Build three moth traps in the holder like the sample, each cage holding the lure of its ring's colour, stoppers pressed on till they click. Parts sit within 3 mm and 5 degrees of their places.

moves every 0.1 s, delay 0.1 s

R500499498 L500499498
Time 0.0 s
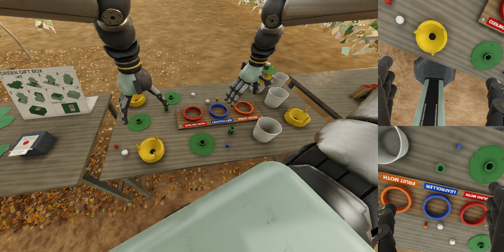C552 R563594367500600500411500455126t500425645i523574647m500574647r477574647e604503306 L463581331500600500590500544126t500576645i523426647m500426647r477426647e423495265 E474551

E510504
E535512
L499499499 E565522
E586529
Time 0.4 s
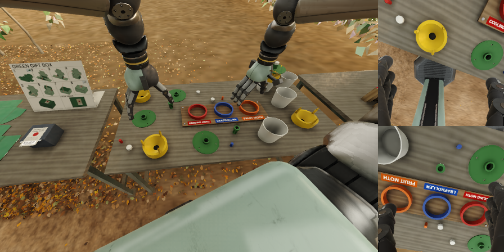C554 R573593362500600500407500463126t500425645i523574647m500574647r477574647e610503298 L471581334500600500593500537126t500576645i523426647m500426647r477426647e426494272 E478553

E588530
R499499499 E568524
hold
hold
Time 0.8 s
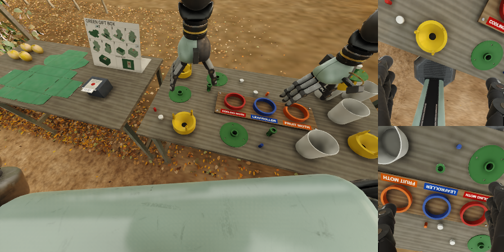C561 R613591331500600500400500496126t500425645i523574647m500574647r477574647e626500259 L508579339500600500600500503126t500576645i523426647m500426647r477426647e445492296 E498559

hold
hold
hold
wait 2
R499491499
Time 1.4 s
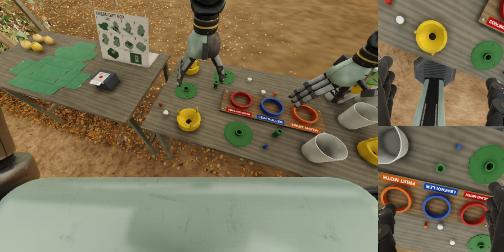C561 R617591327500600500400500500126t500425645i523574647m500574647r477574647e627500255 L511578339500600500600500500126t500576645i523426647m500426647r477426647e447492298 E500560

R499483499
R498483499
R498487498
R499492499
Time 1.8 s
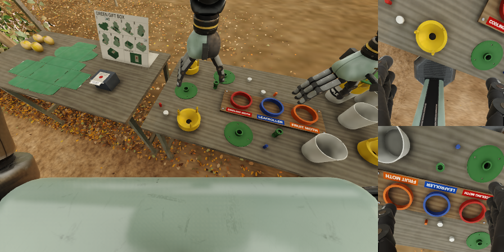C561 R617586327500600500400500499126t500425645i523574647m500574647r477574647e626498254 L511578339500600500600500500126t500576645i523426647m500426647r477426647e447492298 E500560

hold
hold
hold
hold
R499499498
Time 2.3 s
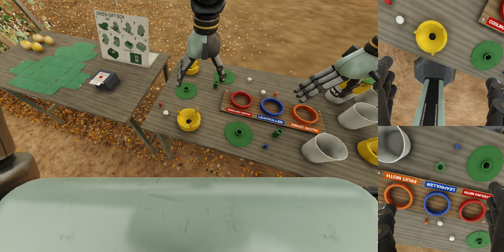C561 R617584327500600500400500499126t500425645i523574647m500574647r477574647e625497253 L511578339500600500600500500126t500576645i523426647m500426647r477426647e447492298 E500560

R499498498
R498498497
hold
hold
hold
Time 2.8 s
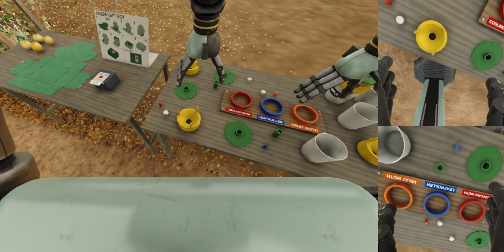C561 R616584327500600500400500499126t500425645i523574647m500574647r477574647e625497253 L511578339500600500600500500126t500576645i523426647m500426647r477426647e447492298 E500560

hold
R500499499
R501498498501501500500
R503498498502503501500
R505498498502504502500
R506498498502505503500
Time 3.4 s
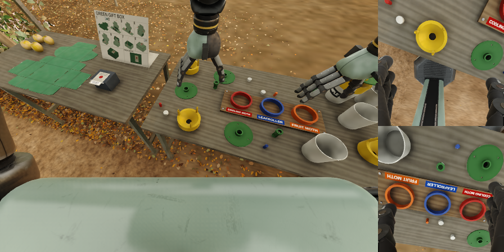C561 R617584327499600502400499501126t500425645i523574647m500574647r477574647e626498252 L512578339500600500600500500126t500576645i523426647m500426647r477426647e447492298 E500560

R507498498503506503500e505504492
R509498498504507503500e506505489
R510498497504508504500e508509488
R511499497504509505500e510512487
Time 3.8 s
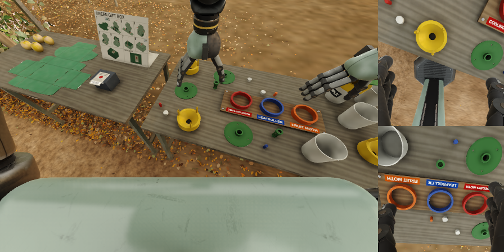C561 R621584327495600506401494510126t500425645i523574647m500574647r477574647e629500247 L511578339500600500600500500126t500576645i523426647m500426647r477426647e447492298 E500560

R511501498505509506500e511513487
R511502498505510507500e511515486
R510503499505510508500e511518487
R509504500505511508500e512520487
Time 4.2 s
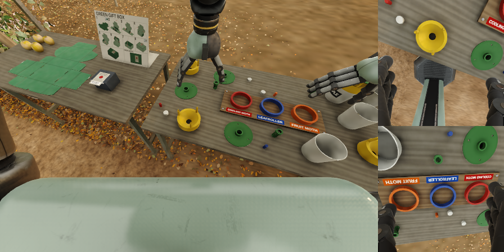C561 R626584326487598514404483523126t500425645i523574647m500574647r477574647e634506241 L511578339500600500600500500126t500576645i523426647m500426647r477426647e447492298 E500560

R508505501505511509500e512522488
R506507502505511510500
R503509504505510510500
R501510506504510511500
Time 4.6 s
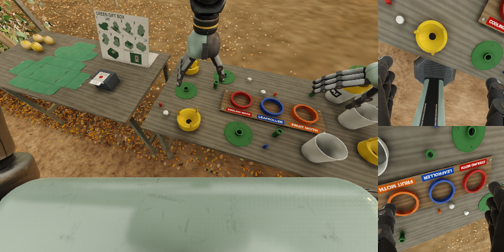C561 R630587328476594525413468537126t500425645i523574647m500574647r477574647e639516234 L511578339500600500600500500126t500576645i523426647m500426647r477426647e447492298 E500560

R498511509504510512500
R495511512504509513500e510532501
R491511514504507513500e510536504
R487511517503507513500e508535508
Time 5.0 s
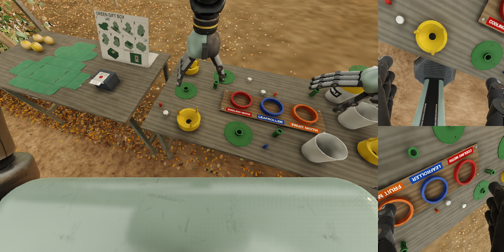C561 R629592332463586534426450546126t500425645i523574647m500574647r477574647e644529232 L511578339500600500600500500126t500576645i523426647m500426647r477426647e447492299 E500560

R482511521503506513500e506533512
R478509524502505512500e506532515
R474506526502503512500e503529521
R471504527501502512500e501527524
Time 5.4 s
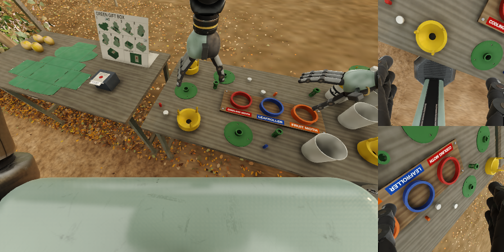C561 R622597342451576541442435550126t500425645i523574647m500574647r477574647e646543237 L511578339500600500600500500126t500576645i523426647m500426647r477426647e446492299 E500560

R468500529501502511500e499524527
R464497531501501510500e498521530
R462494531501499508500e496516533
R459490531500498507500e493509536
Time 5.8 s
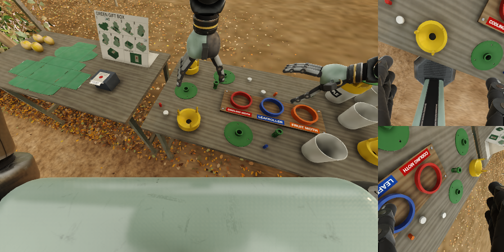C561 R608598355439567543455426551126t500425645i523574647m500574647r477574647e646554248 L511579339500600500600500500126t500576645i523426647m500426647r477426647e446492299 E500560

R457486532500498506500e491505538
R455484530499498505500e489499538
R456486525496499504500e488494537
R457488521494499503500e486491537
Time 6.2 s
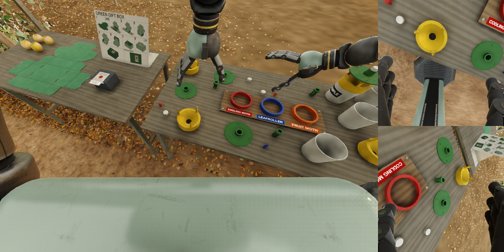C561 R590593368432561541461423550126t500425645i523574647m500574647r477574647e642555263 L511578339500600500600500500126t500576645i523426647m500426647r477426647e447492298 E500560

R459492516490500502500e483488537
R461499510484503500500e481484537
R467505504479506498500e479480535
R474510499476508496500e478474532
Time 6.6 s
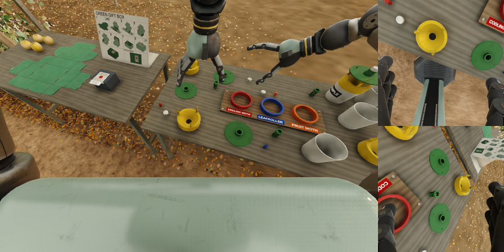C561 R573590376430565531464431563126t500425645i523574647m500574647r477574647e636550279 L511578339500600500600500500126t500576645i523426647m500426647r477426647e447492298 E500560

R482512495474511494500e477473529
R492511493475514492500e476473525
R499509493477515489500e476473522
R504504493480516488500e476472519
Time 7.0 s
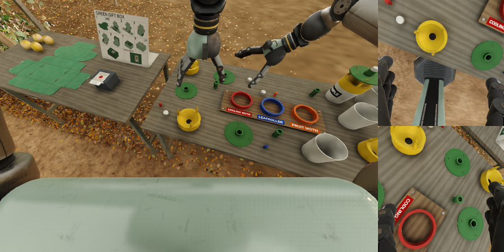C561 R565596374440579514472463588126t500425645i523574647m500574647r477574647e627539290 L512578339500600500600500500126t500576645i523426647m500426647r477426647e447492298 E500560

R508500493483516487500e477472515
R512497494487514486500e477472512
R515494495490512486500e478473509
R517492495493510486500e479475507
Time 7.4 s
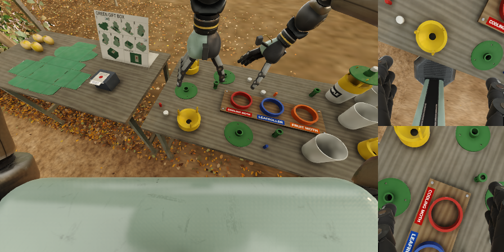C561 R569597372458591503490492599126t500425645i523574647m500574647r477574647e618526296 L512578339500600500600500500126t500576645i523426647m500426647r477426647e447492298 E500560

R518490496495508486500e480476505
R519489495497506487500e481477504
R518487496498505488500e483479502
R518487496499504488500e484482501
